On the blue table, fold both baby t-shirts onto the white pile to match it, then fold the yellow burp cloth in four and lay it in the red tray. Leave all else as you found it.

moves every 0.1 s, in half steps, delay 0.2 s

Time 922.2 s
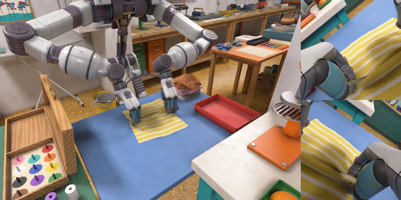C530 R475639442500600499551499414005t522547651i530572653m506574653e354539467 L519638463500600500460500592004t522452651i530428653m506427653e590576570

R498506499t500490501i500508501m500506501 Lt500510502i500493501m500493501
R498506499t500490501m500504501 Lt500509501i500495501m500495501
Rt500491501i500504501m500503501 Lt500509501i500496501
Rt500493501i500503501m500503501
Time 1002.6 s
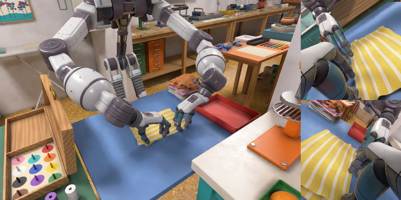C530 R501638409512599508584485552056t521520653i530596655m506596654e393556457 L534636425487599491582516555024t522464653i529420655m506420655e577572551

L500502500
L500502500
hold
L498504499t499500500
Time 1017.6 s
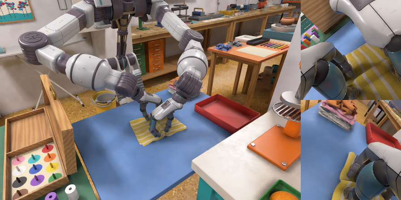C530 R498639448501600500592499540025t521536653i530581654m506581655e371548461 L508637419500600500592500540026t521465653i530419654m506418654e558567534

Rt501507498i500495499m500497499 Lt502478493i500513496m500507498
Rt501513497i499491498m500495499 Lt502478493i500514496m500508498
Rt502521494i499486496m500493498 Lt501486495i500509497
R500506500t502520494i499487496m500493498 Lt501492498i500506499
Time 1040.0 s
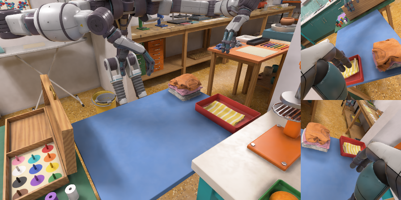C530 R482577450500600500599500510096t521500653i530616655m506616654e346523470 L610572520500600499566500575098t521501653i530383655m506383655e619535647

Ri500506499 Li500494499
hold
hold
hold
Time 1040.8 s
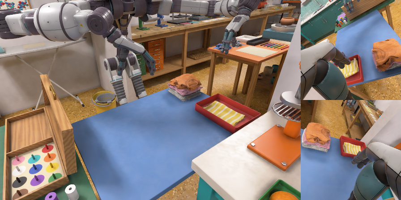C530 R482577450499600500599501510119t521486652i530630653m506630654e346523470 L610572520500600500566500575119t521514652i530371654m506370655e619535646

hold
hold
hold
hold
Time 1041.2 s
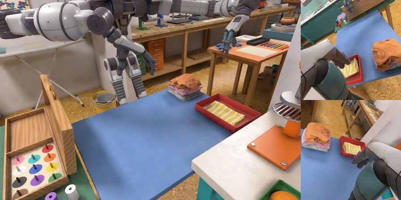C530 R482577450499600500599501510119t521486652i530630653m506630654e346523470 L610572520500600500566500575119t521514652i530371654m506370655e619535646

hold
hold
hold
hold
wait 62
done
